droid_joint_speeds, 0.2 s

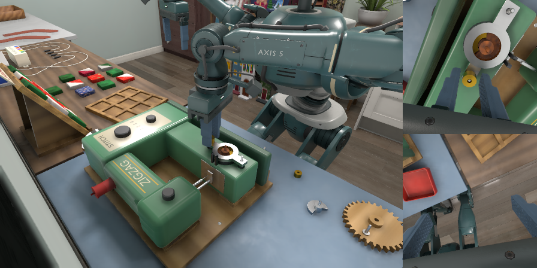R joints 145 54 -113 114 -53 98 -123, 347 -230 237, 0 0 -100, 0 -100 0, 110. L joints 117 37 -106 97 111 -88 -6, 465 159 131, 0 0 -100, 89 46 0, 27. Torso joints 256. Base. Camera 723 543 471, -42 -69 -58, -85 53 -1

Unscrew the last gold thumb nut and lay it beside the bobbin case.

[0.00, 0.01, 0.00, 0.01, -0.01, -0.01, 0.00, 0.00, -0.15, 0.02, 0.19, -0.02, -0.10, -0.11, -2.05, 0.75, 0.004, 0.000, 0.000, 0.00]
